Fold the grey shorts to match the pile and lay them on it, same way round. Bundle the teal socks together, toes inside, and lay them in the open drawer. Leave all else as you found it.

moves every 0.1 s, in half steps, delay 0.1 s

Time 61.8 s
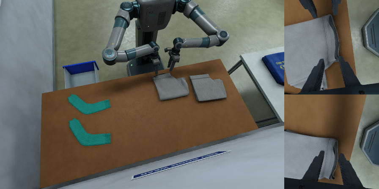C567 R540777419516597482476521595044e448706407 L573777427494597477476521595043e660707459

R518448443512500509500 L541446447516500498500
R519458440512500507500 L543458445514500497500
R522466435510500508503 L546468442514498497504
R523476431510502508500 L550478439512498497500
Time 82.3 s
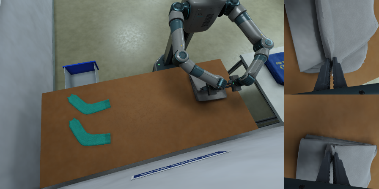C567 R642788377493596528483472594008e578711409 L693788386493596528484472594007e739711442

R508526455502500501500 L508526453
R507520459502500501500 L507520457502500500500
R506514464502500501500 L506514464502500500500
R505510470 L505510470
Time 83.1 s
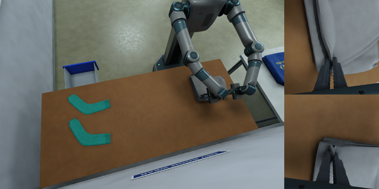C567 R644793366492595531483469593008e597714412 L695793375493595531484469594008e723714436

hold
hold
hold
R500498498496500499500 L500496498496500499500
R501494494494500499506 L501494494494500499506
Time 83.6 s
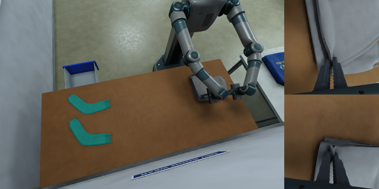C567 R644793366492595530483469594008e597714412 L695793375493595530484469594008e723714436

R500492492493500497500 L502490491494500499500
R500488492493500497510 L500490492494500499510
R500486492493500497500 L500486492493500497500
R500486490493500497504 L500486490493500497504
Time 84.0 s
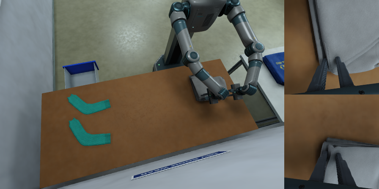C567 R644791363494596527483473595024e595713411 L696792373493596527484472595024e724712436

R501488487491500498500 L503486485491500498500
R502488481489500498500 L503488479489500498500
R503486477487500497500 L505486476487500497500
R503480477485500497500 L505480476485500497500
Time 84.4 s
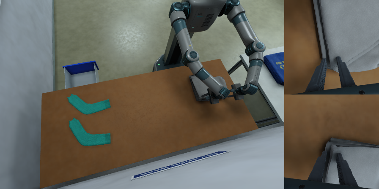C567 R645789359495598520483479596028e594711411 L697789369495598521483479596028e725711436

R503468479483500496500 L503468479483500496500
R502454483483500496508 L502454481483500496508
R500434490482500494500 L500436490483500496500e528462508
R498422500484498493508 L500422500483498496506e540452511
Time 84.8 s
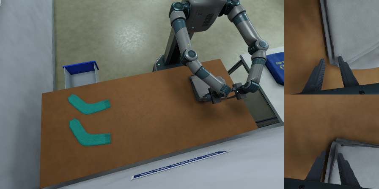C567 R645783356497599512482488598036e587706409 L697783365497599512483488598036e729706437

R487420515487490495500 L498420517487488495500e545450516
R476424528491478496506 L495422532491478496506
R467426536493470497500 L493428543493470497500
R464430539495466497506 L492430545496466499506
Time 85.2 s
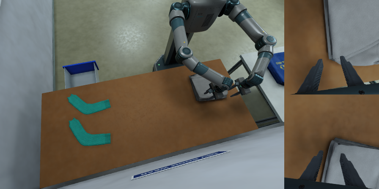C567 R642769360499600504470496595054e575699408 L696769370499600504470496595054e739698441

R464430539495464497500 L492430547496464499500
R462434542498464499506 L492432547496464499506
R462436542498464499500 L490434547496464499500
R463442543498464499500 L488438548498464499505
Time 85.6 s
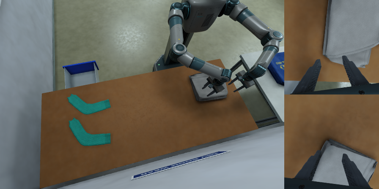C567 R636759366499600501453499588059e563692409 L695759376500600501453499588060e746692445

R463450543498464499500 L486442548498464499500e517466512
R463460543500462500500 L483446549500462500505e515466513
R461468544500462500500 L481450550500462500500
R461472546500462500503 L479456550500462500505
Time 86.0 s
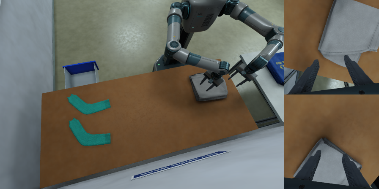C567 R630752373500600499435501576059e553688410 L693750384500600499435501576070e750686448

R461476546500462500500 L477458551500462500500
R461480546502462500500 L477460551502462500505
R461480546502460500500 L477460551502460500500
R461482546502460501500 L477460551502460501504
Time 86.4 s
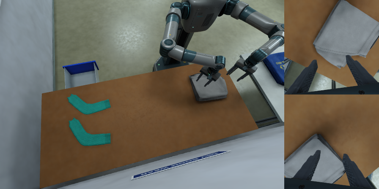C567 R624749380501600499419501559062e545687413 L689743392501600499419501559080e752681450

R461480546500460502500 L475460551500462502500
R462480548500462502503 L477460551500462500505
R462480548500462500500 L477460551500462500500e499470506
R459480546502462500500 L474460549502460500505e497466507
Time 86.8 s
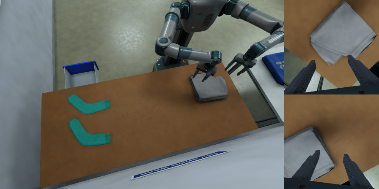C567 R617745388500600499407501537065e537686415 L684736401500600499407501537094e753677452

R459482546502460500500e459490518 L474460549502460501500
R461482546500460502500 L475460551502462501505
R462482548500460502500 L477460551500462500500
R464480547500462502503 L477460551500462500505
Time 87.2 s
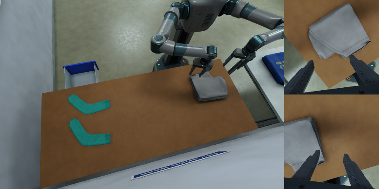C567 R611743395500600499401500517065e529684419 L681730408500600500402500517099e753671453

R461480546502462500500 L477460551500460500500
R461480546502462500500 L477460551500460500505
R461480546500460500500 L477460551500462500500
R465482543500462500500 L478462548500464502500
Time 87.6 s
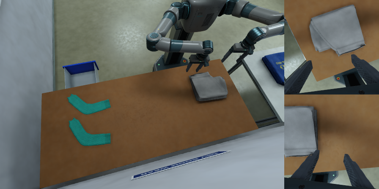C567 R603739403501600499400501491068e522684422 L676723417501600499400500492109e752665455

R475486533500474502500 L483472535502474501500
hold
hold
hold
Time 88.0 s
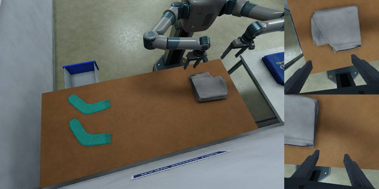C567 R601738406500600499401500483068e519684424 L674721420500600500401500483109e751662455

L503498503500500500500
R501498504 L501498504
hold
hold
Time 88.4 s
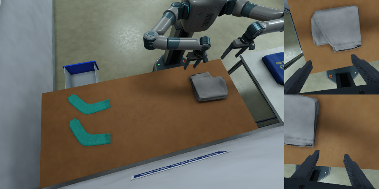C567 R601738406500600500401500483068e519684424 L674721420500600500402500483109e751662455

R501498504
hold
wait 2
B500499500
R501498504 B501496499
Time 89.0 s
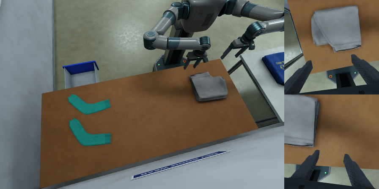C567 R601738406500600500401500483068e519684424 L674721420500600500401500483109e751662455

B503491498
B504485497
B506480496
B507476494
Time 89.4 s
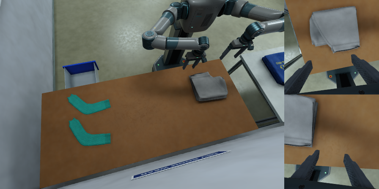C567 R596738404499600500401499484068e512684422 L670721418500600500401500484109e745662452

B508472493
B509468493
B511463492
B512459490
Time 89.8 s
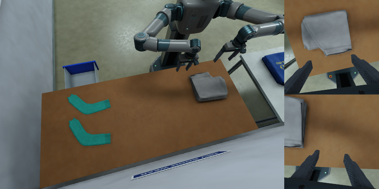C567 R581738399500600500401500486068e496684418 L655721411500600500401500486109e729662442

B512455489
B513451489
B515448488
B516445487
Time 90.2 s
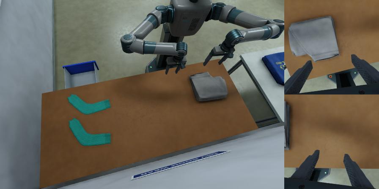C567 R556738391500600500401500489068e472684414 L631721401500600500401500489109e706662429

B516442487
B517439486
B517436485
B518434485
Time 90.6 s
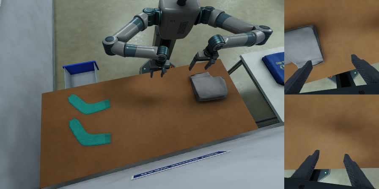C567 R525738383500600500400500493068e441684409 L600721389500600500400500493109e676662414

R499498502 B518433485
B519432484
B519431484
B519430484
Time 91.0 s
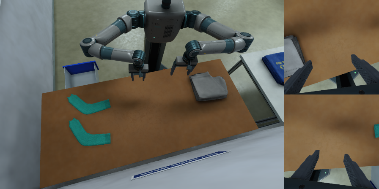C567 R489738375500600500400500498068e407684404 L564721377500600500400500498109e641662399

B519429484
B520429484
B520430484
B519430484
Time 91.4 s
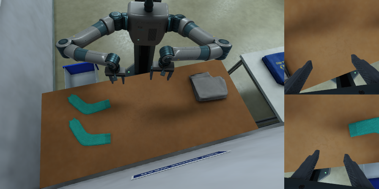C567 R452738368500600500400500503068e371684402 L526721367500600500400500503109e604662384

B519431484
B519433484
B518435485
B517436485
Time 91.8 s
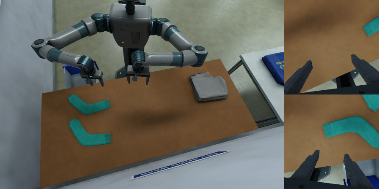C567 R415738363500600500400500508068e336684401 L489721359500600500400500508109e569662372

B517438486
B516441486
B515444487
B515447488
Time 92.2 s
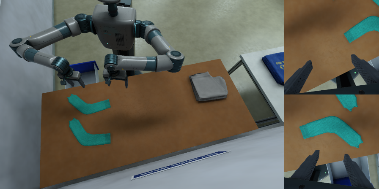C567 R378738361500600500401500513068e305684402 L452721352500600500401500513109e536662363

B514450489
B513454489
B512458490
B511462491
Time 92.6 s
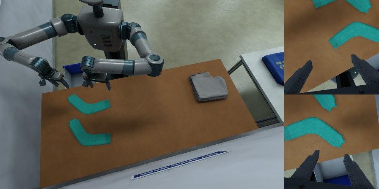C567 R353738360500600500401500516068e281683403 L427721349500600500401500516109e511662357

B510466493
B508471494
B507475494
B506480495
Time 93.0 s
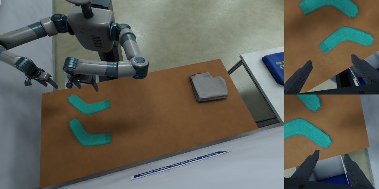C567 R336738360500600500402500518068e266683405 L410721347500600500402500518109e495662354

B504485496
B503490497
B502494499
hold
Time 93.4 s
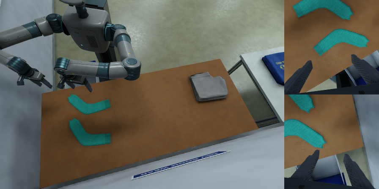C567 R330738360500600500402500519068e260683405 L404721347500600500402500519109e489662352

hold
hold
hold
hold
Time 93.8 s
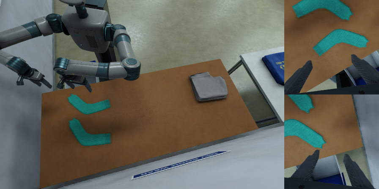C567 R331738360500600500402500519068e260684405 L404721347500600500402500519109e488662352

R506510492500504500500 L507512488500498500497
R516520480500508500500 L516528472
R522528472500512498500 L525540457500496502497
R525532467500514498497 L528546452500494502492
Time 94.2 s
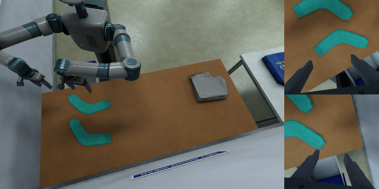C567 R332741357500600500403500523068e262685403 L406724343500600500402500518103e490665352

R524534464498514499500 L529548448499494502500
R526538463498516499500 L529550448499494502496
R528540461498516499500 L530556444499494502500
R529542458498518499497 L533560439500492502494
